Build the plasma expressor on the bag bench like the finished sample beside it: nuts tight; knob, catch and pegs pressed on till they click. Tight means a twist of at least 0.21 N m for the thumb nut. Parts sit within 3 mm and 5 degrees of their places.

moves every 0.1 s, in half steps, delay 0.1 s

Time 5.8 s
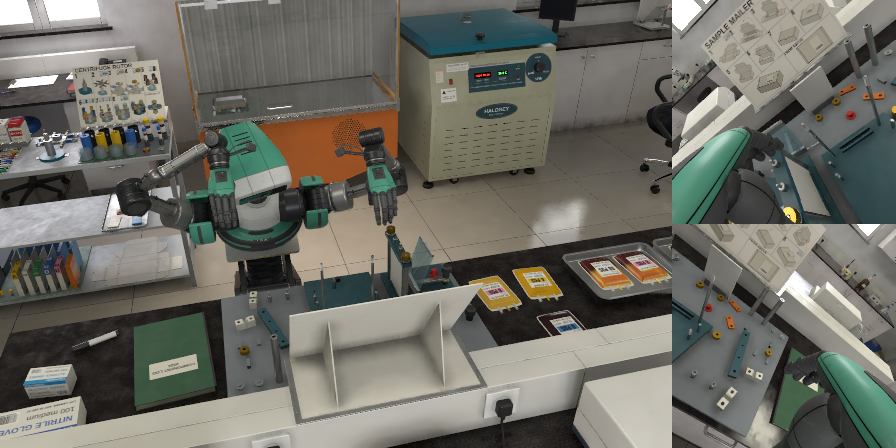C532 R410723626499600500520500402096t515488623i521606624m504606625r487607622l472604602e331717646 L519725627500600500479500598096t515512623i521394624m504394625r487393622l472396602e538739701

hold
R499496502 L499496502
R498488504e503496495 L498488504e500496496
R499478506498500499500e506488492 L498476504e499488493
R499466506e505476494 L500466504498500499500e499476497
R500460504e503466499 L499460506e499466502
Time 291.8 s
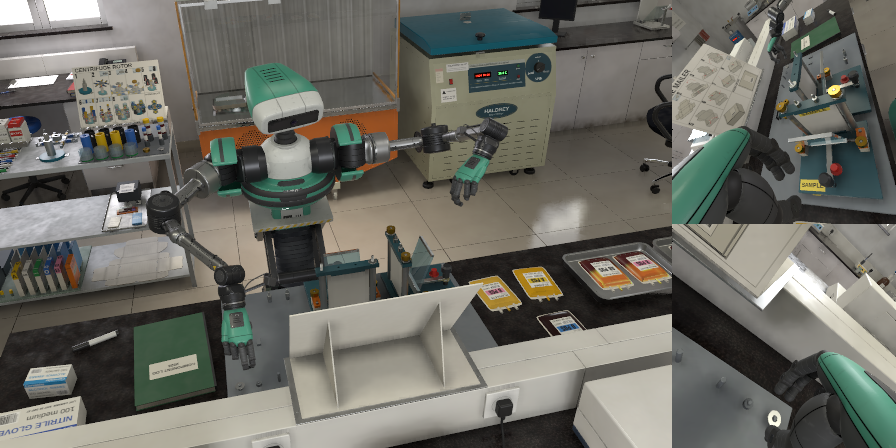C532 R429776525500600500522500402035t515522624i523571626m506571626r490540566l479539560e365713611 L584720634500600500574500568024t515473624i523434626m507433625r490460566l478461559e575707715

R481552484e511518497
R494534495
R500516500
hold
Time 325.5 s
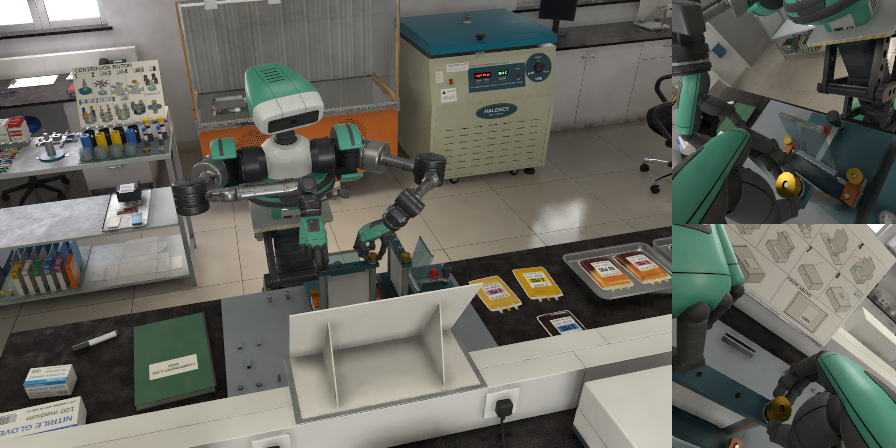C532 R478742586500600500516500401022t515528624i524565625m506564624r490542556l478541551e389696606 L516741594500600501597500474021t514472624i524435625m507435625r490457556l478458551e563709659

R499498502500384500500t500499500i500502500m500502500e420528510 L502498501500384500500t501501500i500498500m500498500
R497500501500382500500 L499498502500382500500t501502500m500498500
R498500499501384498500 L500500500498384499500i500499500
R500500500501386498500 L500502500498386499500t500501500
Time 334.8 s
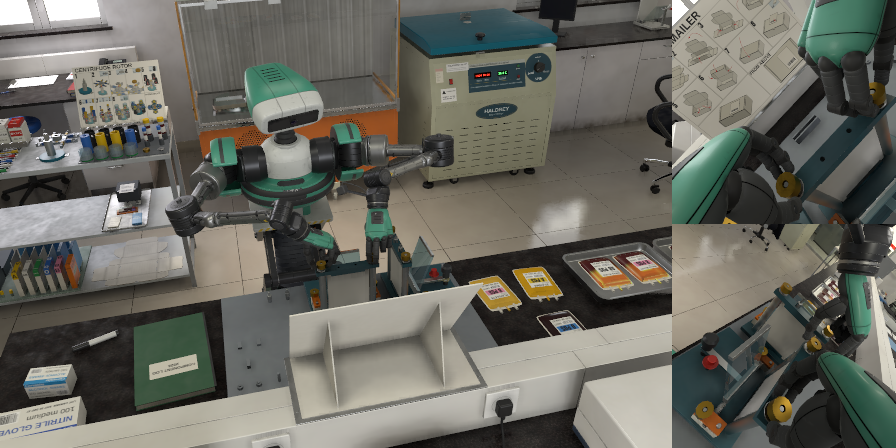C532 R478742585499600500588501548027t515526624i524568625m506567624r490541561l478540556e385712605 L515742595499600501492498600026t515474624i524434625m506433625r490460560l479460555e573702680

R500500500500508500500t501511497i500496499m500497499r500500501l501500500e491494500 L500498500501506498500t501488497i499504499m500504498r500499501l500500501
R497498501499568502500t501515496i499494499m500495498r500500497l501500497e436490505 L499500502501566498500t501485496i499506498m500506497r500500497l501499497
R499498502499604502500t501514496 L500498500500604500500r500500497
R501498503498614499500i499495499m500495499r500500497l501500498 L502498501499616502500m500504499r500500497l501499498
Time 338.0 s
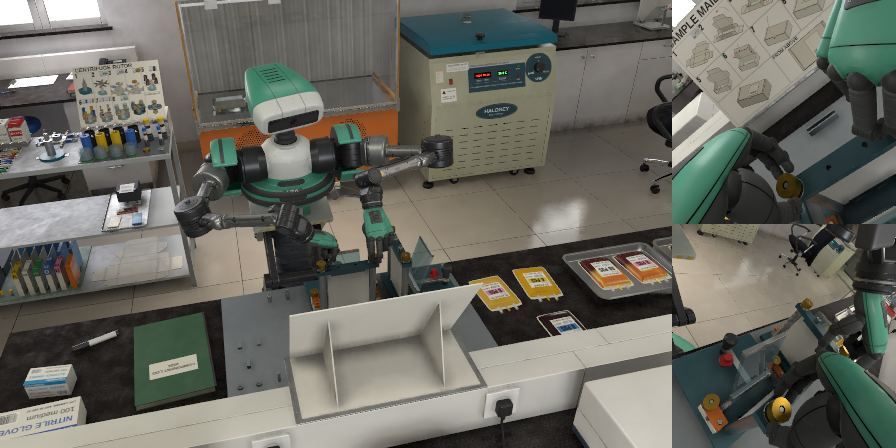C532 R479743586500600501576500564027t515526624i523567625m506567625r490541562l478539556e389712604 L515742594499600500472500596026t515474624i523433625m506433625r490460564l479461558e572702677

R500498500497562501500t501515496i500494498m500494498r500500497l501501498 L501500503503560499500t501485496i499506498m500506498r500500497l500500497e513508536
R499500502499602502500r500500497 L501500503502600501500l501500497
R499498502500614500500t502513497i499494499m500495499r500500497l501500498e413474516 L502498501499614502500i499505499m500505498r500500497l501500498
R502498501498612499500m500494498r500500497l500500498 L503498499499616502500m500506498r500500497l501499498
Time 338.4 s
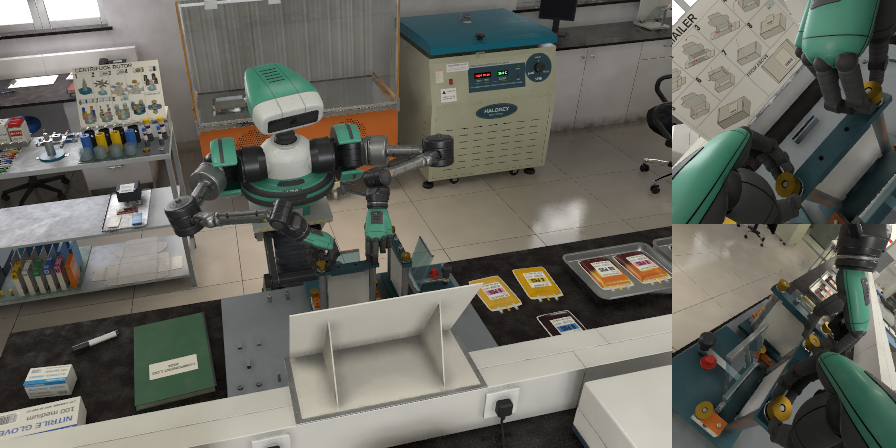C532 R478743585499600500596501526021t514529624i524565625m506565624r490541562l479540556e383712605 L515743595500600502514498599021t516471624i523435624m506435625r490460562l479461556e573703681

R502498501498612499500l500500498 L501498498499614502500i500506499l500500498
R501500503499612497500r500501497l500500498 L501498498499612502500r500500497l500500498
R500500500501616498500r500501497l500501498e509476500 L501498498499616502500l500500498e484506444
R500500500500620500500 L500498500499622502500
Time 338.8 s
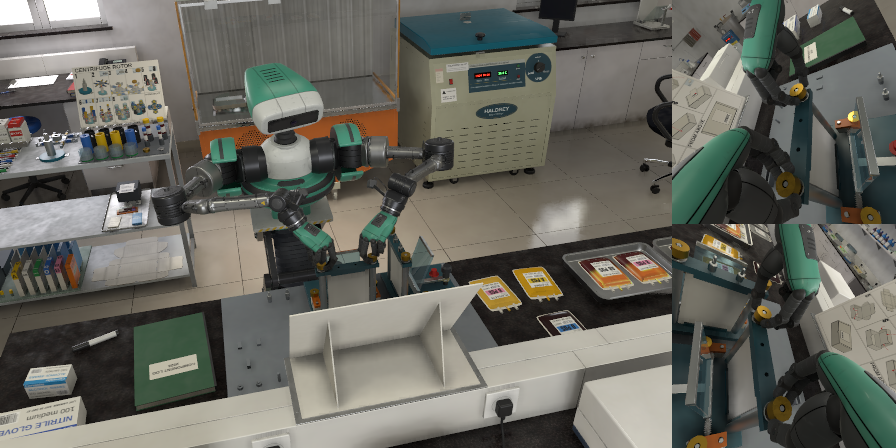C532 R478743586500600500588500453021t514529624i524565625m506565625r490541559l479540553e373704608 L515742595501600502579499561021t516471624i524435625m506435625r490460559l479460554e573706681

R502500501500626500500 L500498500501626503500t499488497r500499498l500499498
R502498501499628502500t503512497i499495498m499495498r500501499l500501499e592466487 L500498500501626503500t499490497m500505498e450504402
R500498500499596502500t501505499i500498499m500498499e578468493 L500498500501594503500t500495499i500502499m500502499r500500499l500499500
Rt500499500i500501500m501500500r500500501l500500501 L500498500499546502500t501500500i500499500m500499500r500501501l500501501
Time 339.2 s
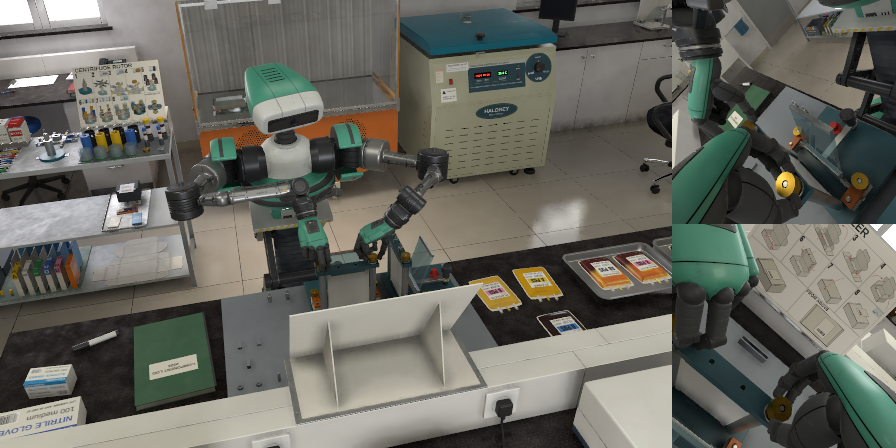C532 R478743586501600501523501403021t515529624i524565625m506565624r490542557l478541552e384700606 L516742594500600501598500481021t516471624i524435625m506435625r490459557l479459552e566707664

R500498500499478502500m501501500r500499501l500499501 L499498502500478500500t500501500l500501501
R500500500499420502500t500499500i500502500m500502500 L499498502501420498500t500501500i500499500m500499500
R499500502500388500500i500502500e418526511 L499500502501386498500i500499500e548494590
R497500501500380500500 L499500502501380498500
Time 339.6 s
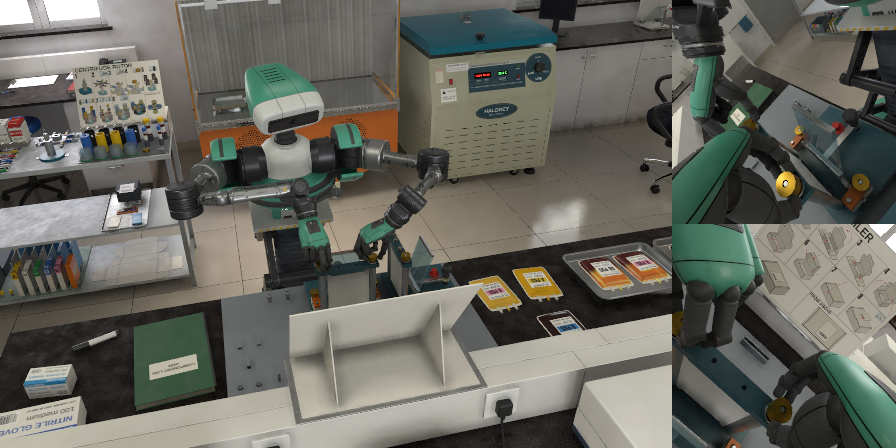C532 R479743586500600500545500411025t514526624i524567625m507567625r490541558l478541553e384699606 L516742594500600501600500504024t516473624i524433625m506433625r491460558l478460553e567707665

R498498499500384500500 L500498500500384500500
R498500499501386498500 L500500500500386500500
R501498498501388498500 L500498500498388499500
R499500497501390498500 L497500501498390499500e508484529
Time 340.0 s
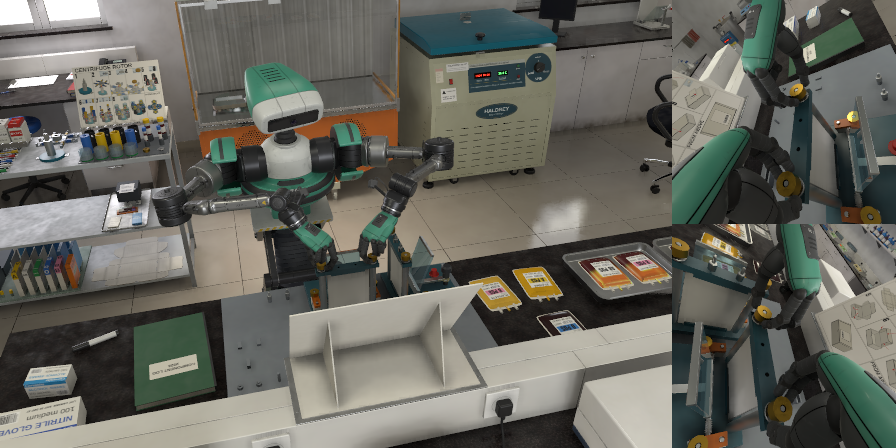C532 R478743586499600500595501470026t514526624i524568625m507567625r490541558l478540553e373705608 L516742595500600502567498574025t516473624i524433625m506433625r491460558l478460553e573705681

R500500500501390498500r500500501l501500501 L498498499497390501500
R500500500500384500500 L500498500500386500500
R502500501500384500500t501502500i500499500m500500501r500499508l501499507e593510485 L501500498500384500500t499500500r500500507l501501506
R502500501500414500500 L499500497500414500500t499499500r500500508l501501507e480478447
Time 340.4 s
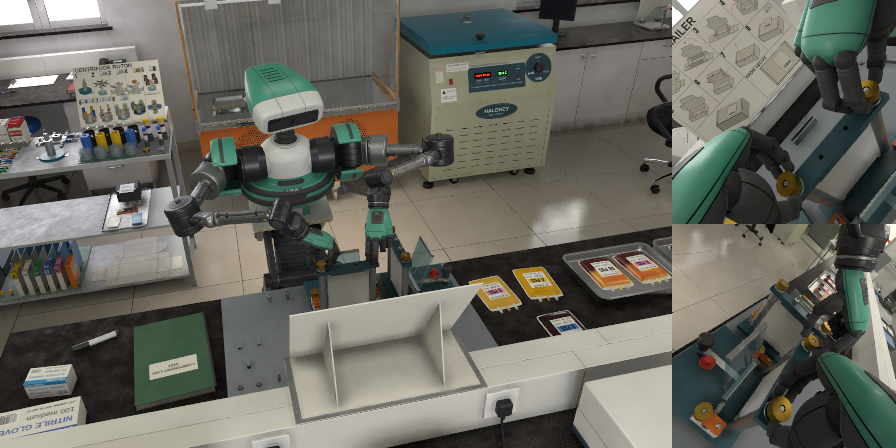C532 R478743586499600500590501544026t514526624i524568625m507567625r490541559l479540554e382712605 L515742595499600501497499600025t516473624i524433625m506433625r491460558l478460553e573703682

R500500500500462500500t501506499i500498500m500498500r500500505l500499504 Lt500494499i499502500m500502500r499499505l500500505
R498498499499528502500t501512497i499496499m500496498r499501498l500500498 L500498500501526498500t501488497i499505499m500505498r499499498l500499499
R499498502499582502500t501515496i499494499m499495498r500500497 L501498503501582498500t502485496i499506499m500506498r500500497l501500497
R499500502500610500500r500500497e409484514 L502498501500610500500r500500497l501499497
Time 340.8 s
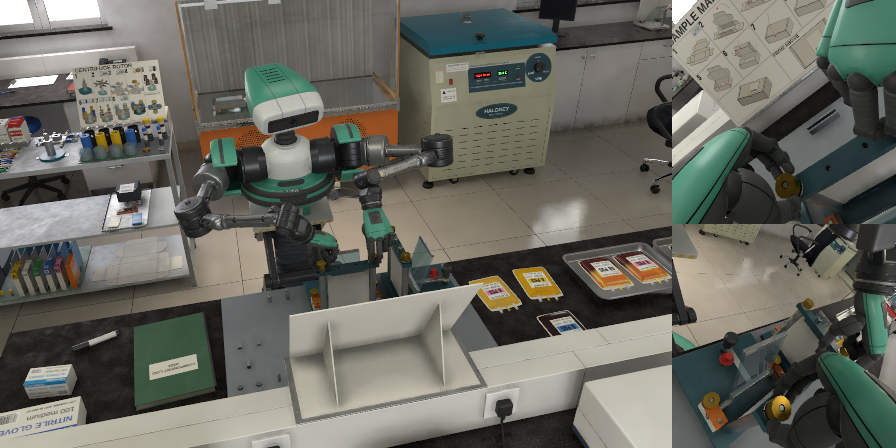C532 R478743585499600500584501555023t515529624i523566625m507566625r490541564l479539558e390712604 L515743594499600501483499599022t515472624i523435625m506435624r490459563l479461557e571700677

R501498503499614497500i499494498m500494498r500500497l501501498 L502498501499616502500t500487497i499505499m500505499r500500497l501499498
R502498501498612499500l501501498 L503498499499614502500l500500498
R502498501500610500500t502513496r500500497l501501498 L501498498499612502500t499488497i499506498m500506498r500500497l500500498
R500498500501612498500r500501497l500500498e494472503 L501498498499612502500l500500498
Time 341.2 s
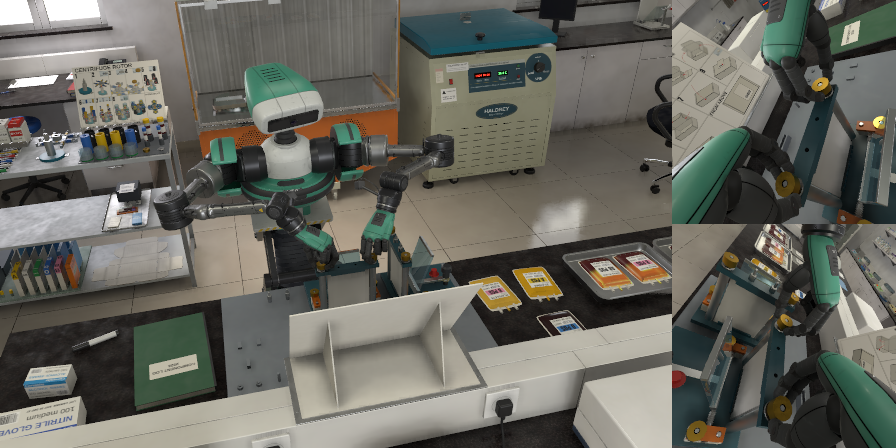C532 R478743586499600500598501481021t514529624i523565625m506566624r490541560l479540555e374708607 L515742595500600502558498582021t516471624i523434625m506434625r490460560l479460554e574704684

R500498500501616498500 L501498498499616502500r500499497l500499498
R501498498500620500500t503513497r500501498l500500498 L501498498499620502500e470506419
R501498498499624502500 L500498500501624503500
R501498498499620502500t504513497r499501498l500501498 L500498500501618503500t498488497i500506499r500499499l500499499e450498406
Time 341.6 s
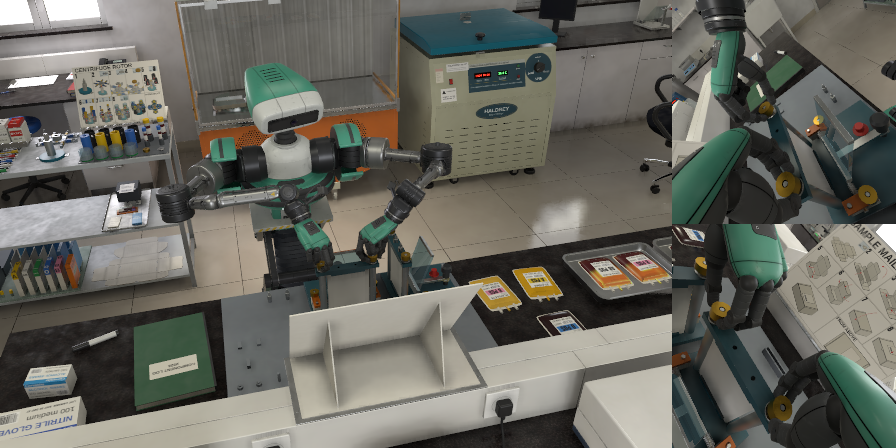C532 R478743586500600501556501417021t514529624i523565625m507566624r490541558l479540552e377702607 L516742595500600501599500516021t516471624i523435625m506435625r490459557l479459552e570706673

R501498498499580502500 L500498500502580501500
R499498497499536502500
R498498499e511488501 Lr499499499
Re506492501 L497498501500500500500
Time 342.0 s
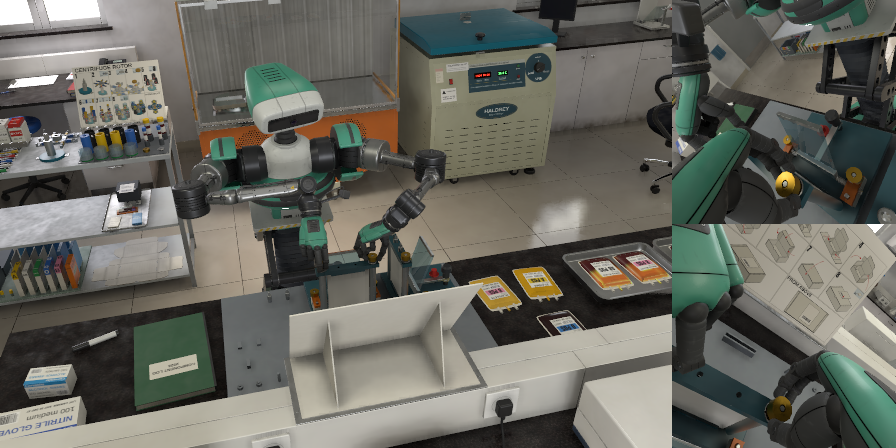C532 R478743586501600500513500401021t515529624i523565624m507565624r490542556l478541551e389698606 L516742594500600501596500470021t515471624i524435625m506434625r490458557l478459551e563706660

hold
hold
Rt502507498i500497499m500497499 Lt500494498i499502499m500503499
R500498500500494500500t501500500i500501500m500499500 L500498500501494498500t500499500i500499500m500501500
R500498500500452500500t500499500m500501500 L500498500501452498500t500501500m500499500
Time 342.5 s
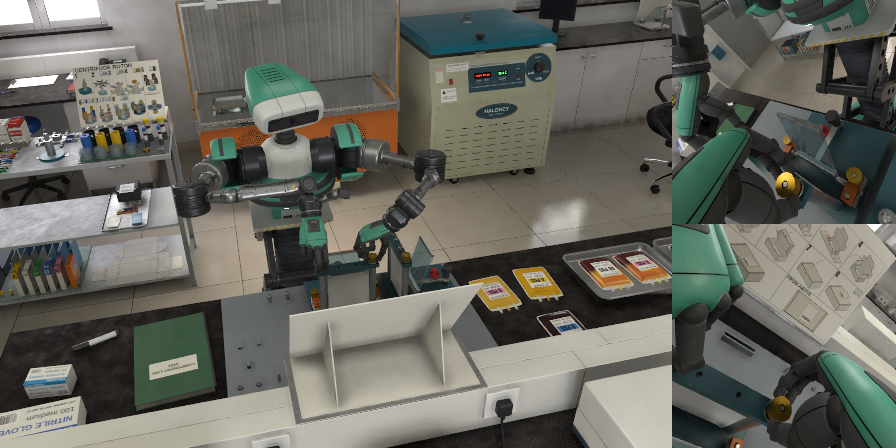C532 R478743586500600500513500401021t515529624i523565625m507565624r490542556l478541551e389697606 L516742594500600501596501471021t515471624i524435625m506435625r489458556l478458551e563706660

R500500500500406500500t500499500i500502500m500502500 L500498500501406498500t500501500i500498500m500498500
R497500501500380500500e415528512 L501500503500380500500t500502500i500498500m500497500e550494598
R497500501500378500500i500499500m500501500 L499498502498378499500m500498500
R498498499501382498500 L500500500500382500500m500501500
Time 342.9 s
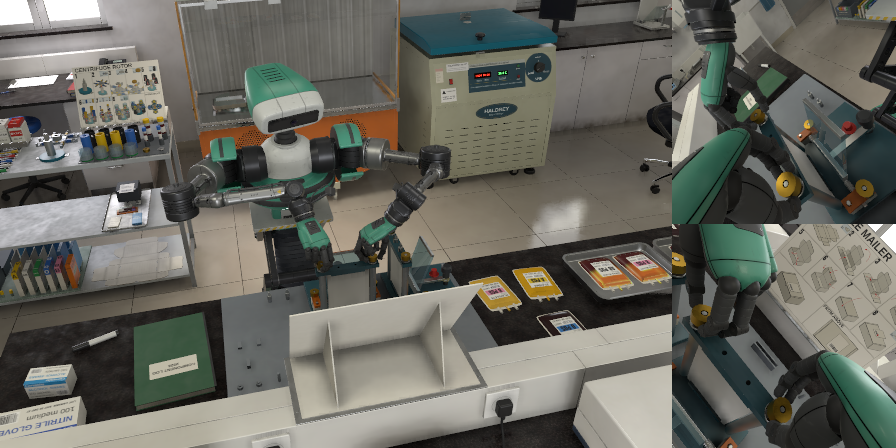C532 R478743586499600500560501420026t515526624i523567625m507567625r490542556l478541551e378701607 L516742594501600502598499521026t514473624i524433625m506433625r489458556l478458551e570706671

R501500498501386498500m500499500 L500500500499386502500m500501500r500500503l500501502
R501500498501388498500 L500500500499388502500r500501504l501502505
R500500500501388498500 L499498502498390499500m500499500r501502507l500501504e502482514
R499500502503388499500 L497500501500388500500r500500504
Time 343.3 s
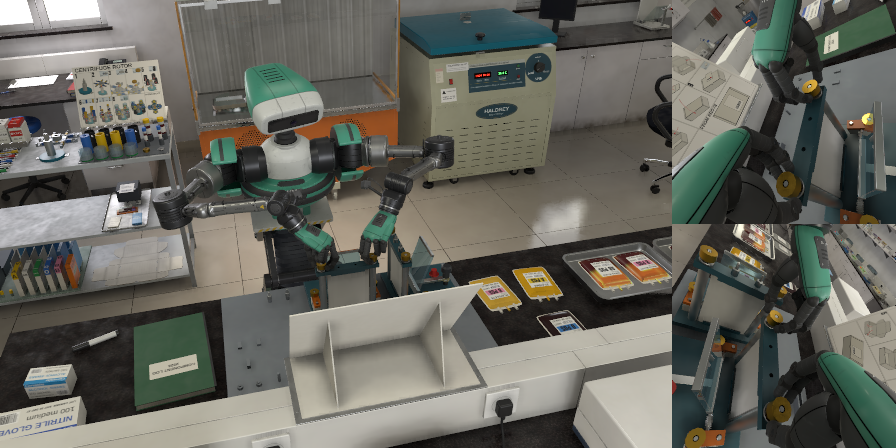C532 R478743586499600500599501486025t515526624i523566625m507567625r490542556l478541551e374708607 L515743595499600502553499585027t514474624i524432625m506433625r490458559l478460553e574704684

R500500500500384500500 L498500499500384500500r500500503l500500502
R500500500500394500500i500502501m500498501r500498510l501498509e589504490 L501500498500392500500t501496500i500503500m500504500r500501504l501501504
R502500501501432498500t500505499i500500501m500499500l501498508 L501498498501432498500t501496499i500501500m500501500r500501503
R500500500500486500500t501511498i500497500m500497499r500499505l500499504 L500498500501486498500t501491498i499503499m500503499r500501500l501500501
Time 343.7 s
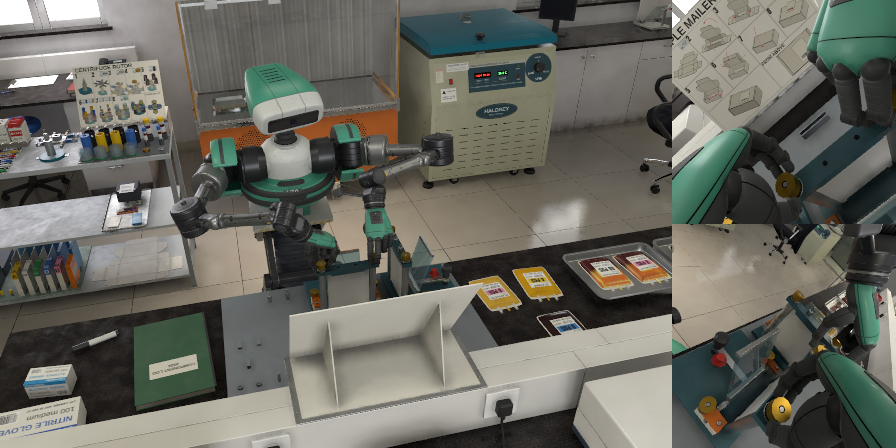C532 R478743585499600500582501558025t515526624i523566625m507566625r490541558l479540553e389713605 L515743594499600501480499598026t515474625i524433625m506433625r490459564l478460557e572700678

R499500502499550502500t501515496i499494498m499495497r500501497l500500498 L499500502501550498500t501486496i499504498m500504498r500500497l501500497
R499498502499596502500r500500497e417490509 L502500501500596500500t502485496i499505499m500505498l501500497
R499500502498614499500t502514496i499494498m500493498r500500497l501501498 L502498501500614500500r500500497
R502498501499614497500r500500497l501501498 L503498499499614502500r500500497l501500498
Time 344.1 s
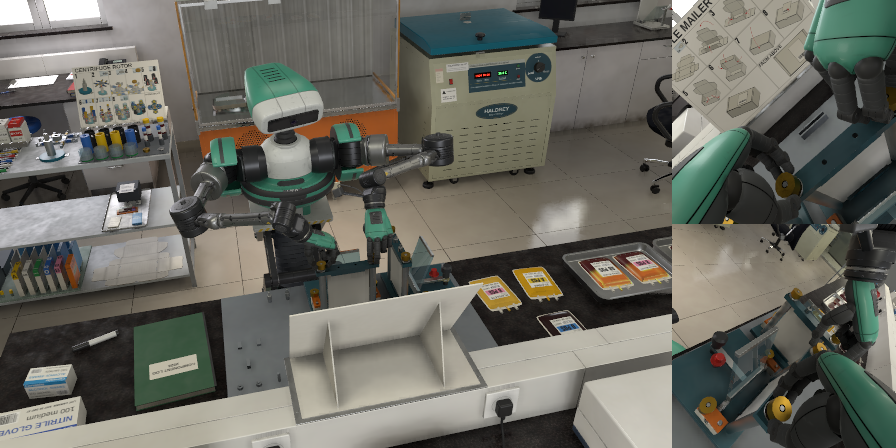C532 R478743585498600500592501540021t514529624i523565625m506565624r490541562l478539556e384712605 L515743595500600501501499600021t515471624i523435624m506434624r490460563l479461557e573702681

R502498501499612497500l501501498 L501498498499612502500t500488497i499506499l500500498e501508498
R502498501501610498500r500501497l500501498 L501498498499610502500r500500497l500500498
R500498500500612500500e504476500 L501498498499614502500r500499497l500500498
R500500500500618500500r500501498l500500498 L501498498499618502500
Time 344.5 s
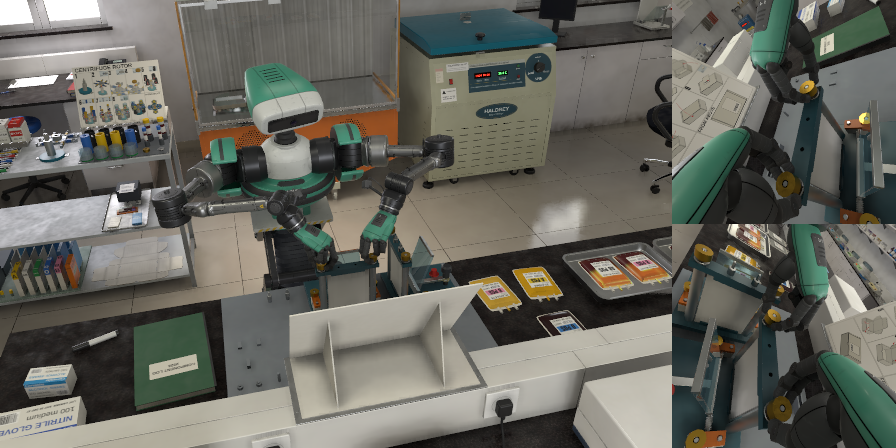C532 R478743586500600500594500465021t514529624i523565625m507565625r490541559l479541553e373705608 L515743595500600501570499571021t516471624i523435625m506434624r490460560l479461554e573704682

R501500498500622500500 L500498500499622502500t499488496r500499498l500499498
R501498498500626500500r500501498l500501498e585464488 L500498500500624500500e452500401
R500498500499606502500t502508499i500497500m500496499r500501500l500501500e585462492 L498498499502606501500t499493498i500503499m500503499
R500498500497562501500t500501500i500499500m500499500r500500501l500500501 L497498501502562501500t500499500i500501500m500501500r500500501l500501501
